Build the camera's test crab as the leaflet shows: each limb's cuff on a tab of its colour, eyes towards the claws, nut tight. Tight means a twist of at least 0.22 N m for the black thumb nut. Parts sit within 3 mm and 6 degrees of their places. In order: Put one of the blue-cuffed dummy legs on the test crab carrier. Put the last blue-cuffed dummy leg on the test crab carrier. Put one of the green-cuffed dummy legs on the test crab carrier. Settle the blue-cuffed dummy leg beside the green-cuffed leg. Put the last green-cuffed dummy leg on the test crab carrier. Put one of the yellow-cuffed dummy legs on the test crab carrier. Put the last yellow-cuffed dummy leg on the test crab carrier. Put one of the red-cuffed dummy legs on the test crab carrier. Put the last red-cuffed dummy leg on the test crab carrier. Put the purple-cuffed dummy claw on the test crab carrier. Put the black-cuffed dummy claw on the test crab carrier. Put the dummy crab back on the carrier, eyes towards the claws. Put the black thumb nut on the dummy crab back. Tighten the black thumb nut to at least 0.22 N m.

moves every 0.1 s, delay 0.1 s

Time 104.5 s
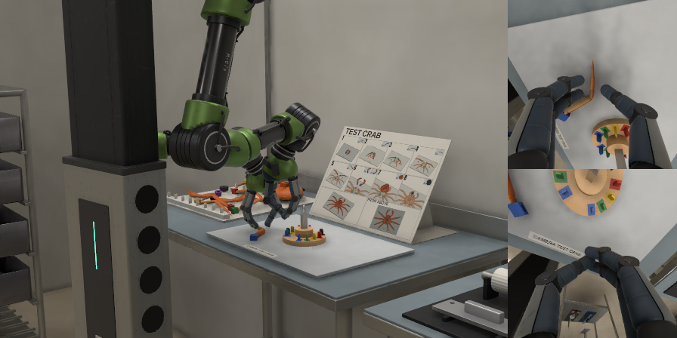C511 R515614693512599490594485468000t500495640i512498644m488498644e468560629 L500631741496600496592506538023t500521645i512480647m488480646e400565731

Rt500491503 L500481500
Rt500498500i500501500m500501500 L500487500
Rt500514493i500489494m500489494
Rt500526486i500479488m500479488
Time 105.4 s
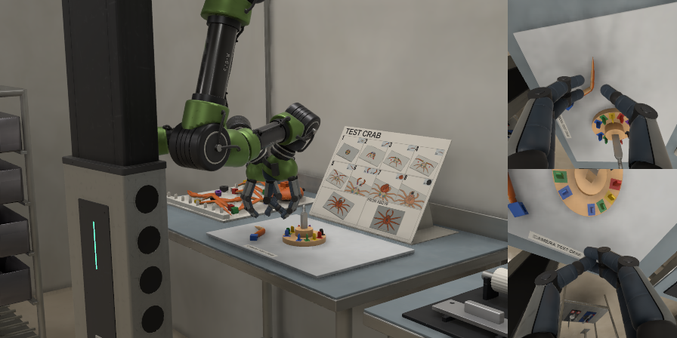C511 R515614693512599490594485468000t500496638i512497642m488497643e468560629 L500624741496600496592506538023t500521645i512480647m488480646e400565731

Rt500491504i500506503m500506503 L500514499500498500500
Rt500490504i500507503m500507503 L499520499
L499522499
Rt500498501i500501500m500501500 L499520499499499500500
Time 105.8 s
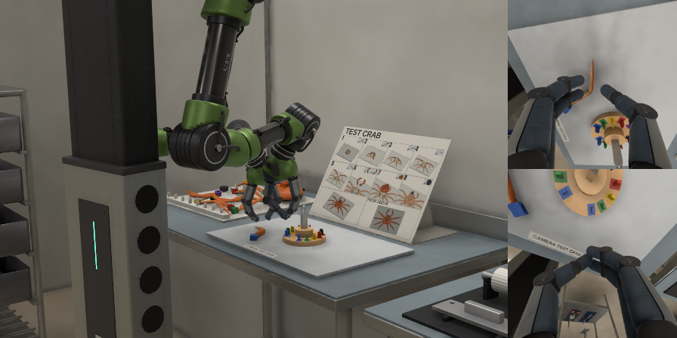C511 R515614693512599490594485468000t500489642i512502645m488502645e468560629 L500628741495600496592506539023t500521645i512480647m488480646e400565731

Rt500514494i500488494m500488494 L499515499
Rt500525486i500479488m500479488 L499509499
Rt500525484i500479487m500479487
Rt500517490i500486491m500486491
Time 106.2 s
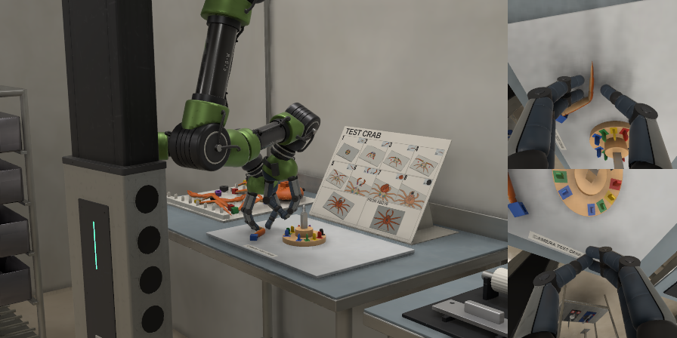C511 R515614693512599490594485468000t500493640i512498643m488498643e468560629 L500633741495600495592506540023t500521645i512480647m488480646e401565731

Rt500508496i500492495m500492495 Lt500496500i500506499m500505500
Rt500502500i500497499m500497499
Rt500496502i500502501m500502501 Li500505500
Rt500491504i500506503m500506503 Lt500496500i500504500m500505500
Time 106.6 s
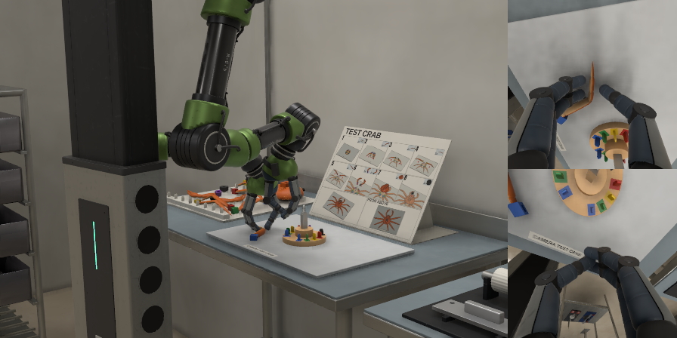C511 R515614693512599490594485468000t500496639i512498643m488498643e468560629 L500634741495600495592506540017t500518645i512484646m488483647e401565731

Rt500490504i500507503m500507503 Li500504500m500505500
Lt500496500i500505500m500505500
Rt500498501i500501500m500501500 Lt500496500i500505500m500505500
Rt500514493i500489494m500489494 Lt500496500i500505500m500505500
